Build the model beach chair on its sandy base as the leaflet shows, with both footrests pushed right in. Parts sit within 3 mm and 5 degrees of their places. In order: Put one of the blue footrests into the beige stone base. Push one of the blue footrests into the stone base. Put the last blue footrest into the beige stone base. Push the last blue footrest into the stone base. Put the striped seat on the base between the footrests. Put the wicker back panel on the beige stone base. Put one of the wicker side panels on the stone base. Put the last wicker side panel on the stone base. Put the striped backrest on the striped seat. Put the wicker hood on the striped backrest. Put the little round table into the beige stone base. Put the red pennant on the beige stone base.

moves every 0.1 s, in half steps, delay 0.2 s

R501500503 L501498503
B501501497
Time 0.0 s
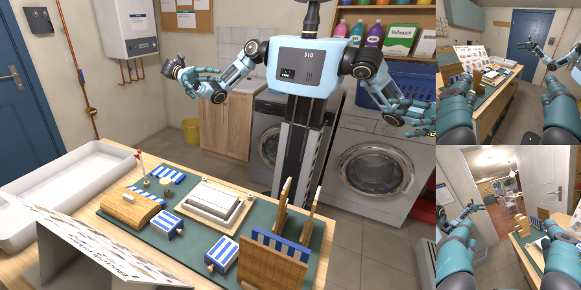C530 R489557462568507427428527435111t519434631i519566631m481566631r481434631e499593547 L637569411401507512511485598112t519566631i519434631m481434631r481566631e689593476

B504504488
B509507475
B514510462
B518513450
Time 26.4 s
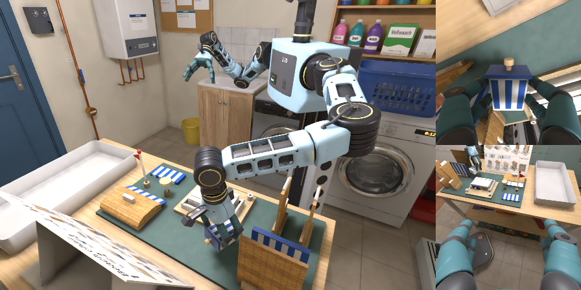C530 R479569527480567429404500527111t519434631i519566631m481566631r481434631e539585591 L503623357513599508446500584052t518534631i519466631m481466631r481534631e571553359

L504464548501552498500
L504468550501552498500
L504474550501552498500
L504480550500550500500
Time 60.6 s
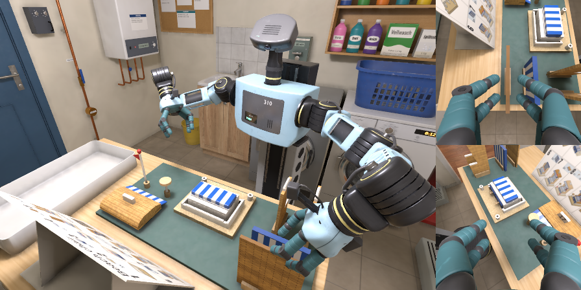C530 R462593448530573439412497453068t519458631i519542631m481542631r481458631e448604539 L533598323457586526551499586027t518522631i519478631m481478631r481522631e594575371

R438462599493528491500
R452470578494522494500
R472482552
hold
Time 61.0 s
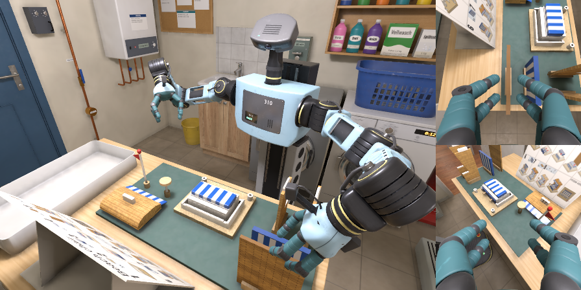C530 R452587464523567430405499468068t519458631i519542631m481542631r481458631e454603555 L533598323457586525550500586027t518522631i519478631m481478631r481522631e594575371

hold
R499498504
hold
hold
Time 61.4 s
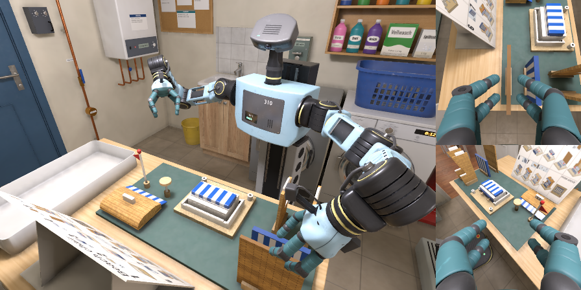C530 R450586467522567429404500471068t519458631i519542631m481542631r481458631e456604557 L533598322457587525550500586027t518522631i519478631m481478631r481522631e594575371

L495512507
L490526511
L482540515
L480546516
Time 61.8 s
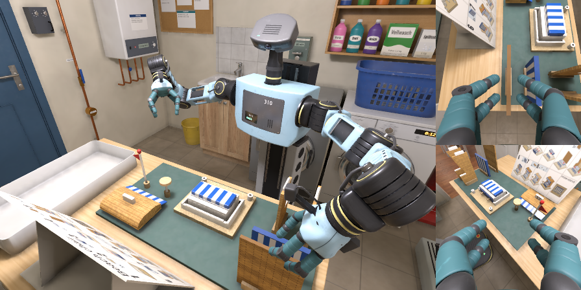C530 R450586467522567429404500471068t519458631i519542631m481542631r481458631e455603557 L532600323457587525550500586027t518522631i519478631m481478631r481522631e595576371

L482542515
L485532512
L491518507
hold
